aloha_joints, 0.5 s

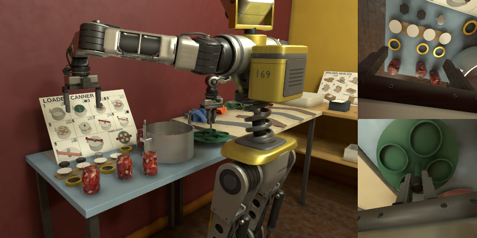R joints 81 56 -106 109 -103 71 -108, 397 -244 111, 0 -1 -100, 27 96 -1, 19. L joints 104 53 -111 74 101 -83 19, 517 375 256, 0 0 -100, 0 -100 0, 110. Torso joints 481. Base. Camera -482 821 469, 70 -67 -24, -69 -73 0
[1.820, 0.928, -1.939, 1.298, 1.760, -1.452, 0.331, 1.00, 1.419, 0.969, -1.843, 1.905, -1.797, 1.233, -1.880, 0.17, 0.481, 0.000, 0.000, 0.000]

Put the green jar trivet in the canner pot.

[1.813, 0.929, -1.941, 1.300, 1.758, -1.443, 0.332, 1.00, 1.602, 1.030, -1.740, 2.004, -1.622, 1.439, -1.891, 0.00, 0.485, 0.000, 0.000, 0.000]
